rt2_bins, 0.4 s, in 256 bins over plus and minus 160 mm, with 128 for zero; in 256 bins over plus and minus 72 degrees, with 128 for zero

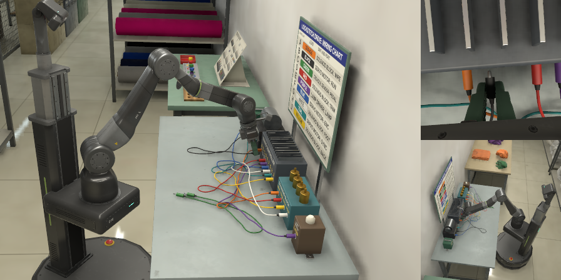R 542 442 54, 25 16 -96, 54 -84 0, 11. Base. Camera 1137 -1179 921, -40 81 -43, 88 47 5

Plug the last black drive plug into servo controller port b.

0 136 133 128 128 128 128 254 128 128 128
